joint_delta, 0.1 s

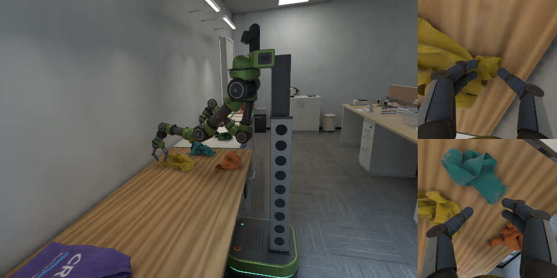R joints 15 2 137 29 -106 151, 439 -265 962, 0 0 -100, -86 -51 0, 51, tips 0 -35 146, 12 33 147, -12 33 147. L joints -22 41 55 -20 -65 -146, 712 -3 837, -6 0 -100, 99 15 -6, 34, tips 0 26 145, 12 -25 147, -12 -25 147. Torso joints 583. Base. Camera -66 1441 1411, 26 -93 -27, -97 -25 -6

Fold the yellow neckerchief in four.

R500500499500500500501t500500500i500501500m500501500 L500501485498514506501t500500500i500500500m500500500 B500500500
